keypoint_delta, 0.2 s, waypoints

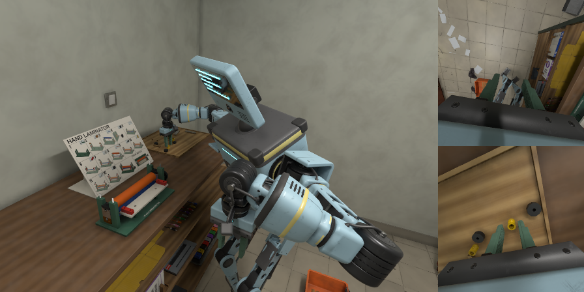R -301 679 1516, 0 100 1, -50 1 -87, 30. L 59 499 481, 0 100 0, -87 0 49, 48. Base. Camera 719, 2 41 91, 100 -5 0

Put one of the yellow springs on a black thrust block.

R499514500500500499500500499 L500500500496499502504499498 B500500500
